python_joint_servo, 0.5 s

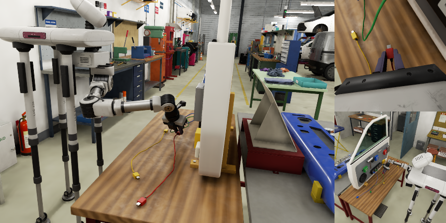R joints 79 81 -82 92 -67 80 -61, 739 -176 75, 18 57 -80, 95 -30 0, 19. Torso joints 500. Base. Camera 911 -1401 546, -18 94 -28, 98 20 4
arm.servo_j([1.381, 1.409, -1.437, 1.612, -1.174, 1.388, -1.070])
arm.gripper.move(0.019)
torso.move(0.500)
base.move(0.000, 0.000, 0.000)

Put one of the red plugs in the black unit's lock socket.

arm.servo_j([1.461, 1.476, -1.465, 1.790, -1.291, 1.144, -0.607])
arm.gripper.move(0.000)
